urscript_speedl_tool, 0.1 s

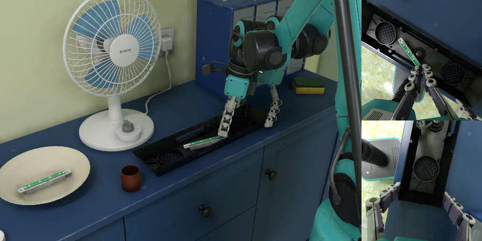R 214 576 981, -19 97 -15, -61 0 79, 100. L 115 547 867, -18 98 -2, 16 5 99, 5. Camera 599, 0 52 86, 100 0 0

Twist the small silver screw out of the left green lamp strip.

speedl(in_tool([0.000, 0.000, 0.000, 0.00, 0.00, 0.00]), a=5) # right
rq_move(45) # right
speedl(in_tool([0.007, 0.000, -0.002, 0.02, 0.01, -0.04]), a=5) # left
rq_move(255) # left
